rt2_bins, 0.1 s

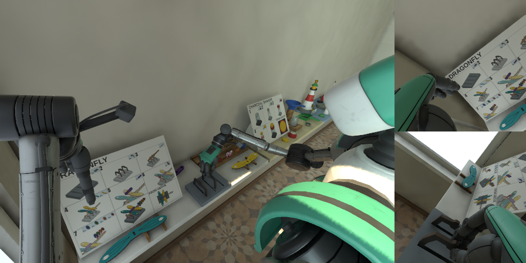R 485 -35 892, -9 5 -99, -1 100 5, 2, tips 15 38 125, 24 55 125, 6 54 125, -10 43 56, -22 41 51. L 410 427 1203, 0 0 -100, -100 0 0, 96, tips 15 12 123, 21 -106 124, 4 -106 125, -13 -107 122, -28 -104 102. Base. Camera 54 424 1498, 65 -56 -51, -63 -77 4

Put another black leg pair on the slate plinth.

0 128 128 127 128 128 128 255 128 128 128 128 128 128 128 128 128 128 128 128 128 128 128 128 128 128 128 128 128 0 128 128 128 128 128 128 128 128 128 128 128 128 128 128 128 128 128 128
